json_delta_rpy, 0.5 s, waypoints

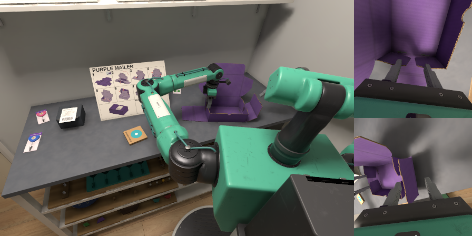R 662 -211 135, 17 48 -86, 7 -88 -47, 57. L 627 123 85, 2 0 -100, -100 -5 -2, 54. Base. Camera -259 272 747, 74 3 -67, 8 -100 4

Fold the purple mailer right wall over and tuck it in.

{"right": {"position": {"x": 5.2, "y": -7.4, "z": -55.6}, "rotation": {"roll": 16.4, "pitch": -0.6, "yaw": -1.9}}, "left": {"position": {"x": -0.3, "y": -0.2, "z": -13.9}, "rotation": {"roll": -0.2, "pitch": 0.6, "yaw": 0.0}, "grip": 0.50}}
